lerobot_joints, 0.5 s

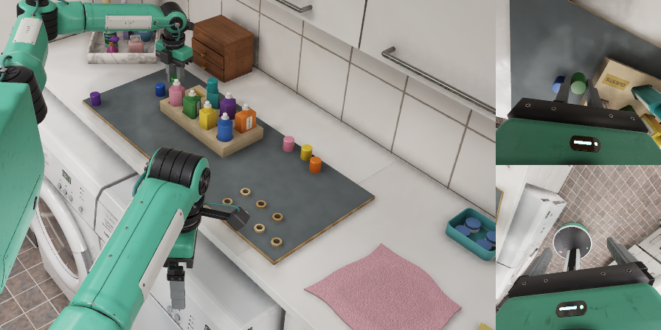R joints 112 45 -89 117 -69 98 -106, 471 -171 306, 0 0 -100, 0 -100 0, 110. L joints 99 103 -107 80 -91 81 -149, 335 808 67, 0 0 -100, 81 -59 0, 29. Torso joints 688. Base. Camera 572 -866 1101, 0 78 -63, 100 3 3
{"right_j1.pos": 111.6, "right_j2.pos": 45.1, "right_j3.pos": -88.6, "right_j4.pos": 116.9, "right_j5.pos": -68.7, "right_j6.pos": 97.7, "right_j7.pos": -106.5, "right_grip.pos": 100, "left_j1.pos": 98.8, "left_j2.pos": 102.8, "left_j3.pos": -106.8, "left_j4.pos": 79.6, "left_j5.pos": -90.6, "left_j6.pos": 81.1, "left_j7.pos": -148.9, "left_grip.pos": 27, "t1.pos": 688.4, "forward.pos": 0.0, "left.pos": 0.0, "turn_left.pos": 0.0}

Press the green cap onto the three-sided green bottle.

{"right_j1.pos": 111.6, "right_j2.pos": 45.0, "right_j3.pos": -88.7, "right_j4.pos": 116.9, "right_j5.pos": -68.8, "right_j6.pos": 97.6, "right_j7.pos": -106.4, "right_grip.pos": 100, "left_j1.pos": 102.0, "left_j2.pos": 102.2, "left_j3.pos": -96.8, "left_j4.pos": 91.0, "left_j5.pos": -92.7, "left_j6.pos": 94.6, "left_j7.pos": -119.8, "left_grip.pos": 18, "t1.pos": 688.6, "forward.pos": 0.0, "left.pos": 0.0, "turn_left.pos": 0.0}
